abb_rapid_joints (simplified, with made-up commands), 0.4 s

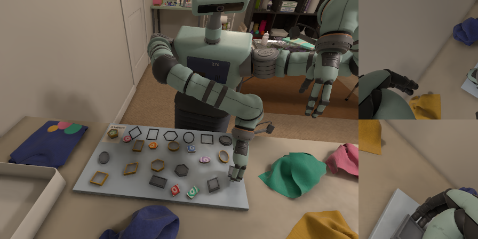R joints 121 6 -89 67 -141 93 -113, 560 182 59, 1 0 -100, 100 -5 1, 37, tips 13 11 105, 18 61 105, 3 61 105. L joints 98 95 -34 118 134 -118 90, 479 292 306, 0 0 -100, -100 0 0, 81, tips 13 10 103, 18 -89 104, 3 -90 105. Torso joints 116. Base. Camera 925 90 560, -73 -20 -66, -28 96 2
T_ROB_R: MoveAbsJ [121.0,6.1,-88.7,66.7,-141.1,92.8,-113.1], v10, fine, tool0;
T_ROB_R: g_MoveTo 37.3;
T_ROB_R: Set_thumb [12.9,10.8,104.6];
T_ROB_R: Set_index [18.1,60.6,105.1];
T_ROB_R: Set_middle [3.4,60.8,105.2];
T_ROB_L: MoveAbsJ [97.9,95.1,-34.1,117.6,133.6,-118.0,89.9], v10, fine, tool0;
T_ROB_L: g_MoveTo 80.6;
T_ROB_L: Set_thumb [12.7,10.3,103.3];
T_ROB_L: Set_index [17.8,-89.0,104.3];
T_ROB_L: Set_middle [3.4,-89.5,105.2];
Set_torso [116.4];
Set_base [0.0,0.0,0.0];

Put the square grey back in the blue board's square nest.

T_ROB_R: MoveAbsJ [122.1,19.8,-89.7,98.9,-145.1,96.7,-102.6], v400, fine, tool0;
T_ROB_R: g_MoveTo 22.5;
T_ROB_R: Set_thumb [13.3,16.2,104.4];
T_ROB_R: Set_index [18.0,57.8,104.6];
T_ROB_R: Set_middle [3.6,59.0,104.6];
T_ROB_L: MoveAbsJ [98.0,95.1,-34.1,117.5,133.7,-118.1,89.8], v10, fine, tool0;
Set_base [-0.1,0.1,0.0];
